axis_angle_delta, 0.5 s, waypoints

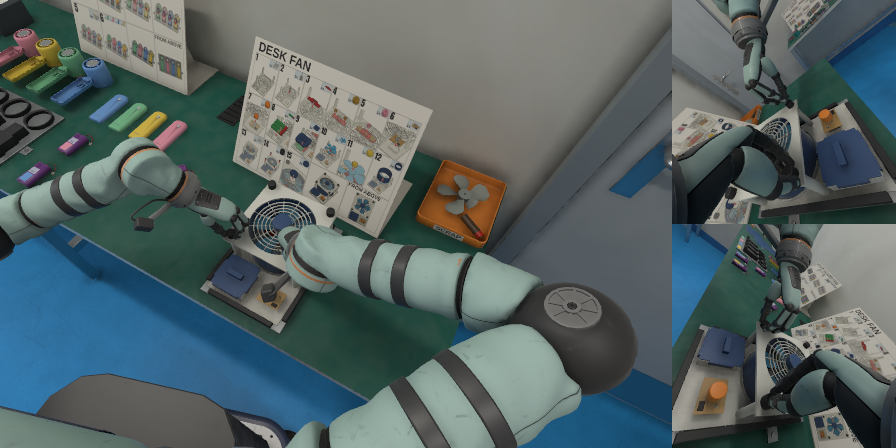R 430 -163 119, 0 0 -100, 82 57 0, 0, tips 13 34 105, 18 43 106, 3 42 106. L 472 -25 102, 1 -5 -100, -17 98 -5, 10, tips 12 -29 104, 18 -52 105, 3 -51 105. Base. Camera 127 -276 738, 54 7 -84, 19 -98 4

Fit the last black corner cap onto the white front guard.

right position: 0.0 0.0 -1.3; thumb: 0.0 0.8 -0.2; index: 0.0 -0.7 -0.3; middle: 0.1 -0.4 -0.2
left position: 0.0 0.0 0.0; gripper: 0.0; thumb: 0.1 -1.2 -0.4; index: 0.0 0.7 -0.2; middle: 0.1 0.4 -0.1
base: 0.0 0.0 0.0
